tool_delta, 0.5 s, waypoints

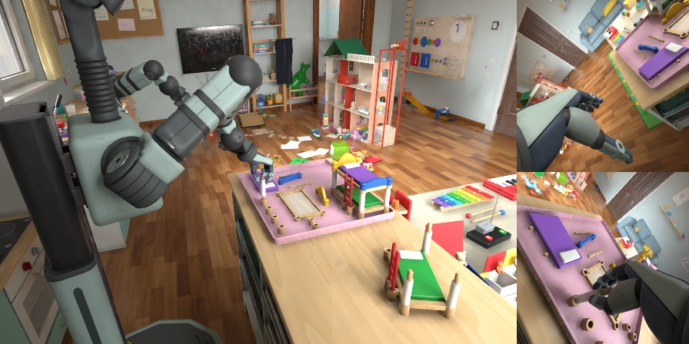R -17 475 964, 0 100 1, 85 0 52, 9, tips 13 28 104, 20 48 105, 5 51 105, -8 34 52. L -243 368 1233, -1 100 0, -87 -1 -49, 81, tips 13 10 103, 18 -89 104, 3 -89 105, -11 -90 102. Base. Camera 572, -3 42 91, 100 6 0

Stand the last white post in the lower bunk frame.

R445515455500500503491t501508498i499496499m500496498r500501496 L500501500 B500500500
